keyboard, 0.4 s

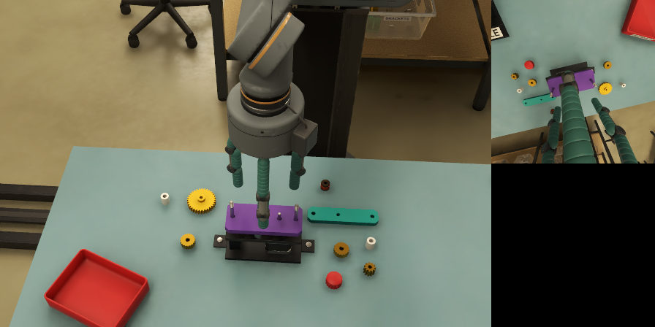R 14 734 567, 0 100 0, -90 0 -43, 85. Base. Camera 857, -2 76 65, 100 2 0

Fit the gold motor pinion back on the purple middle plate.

> d24 r33 s9 x40
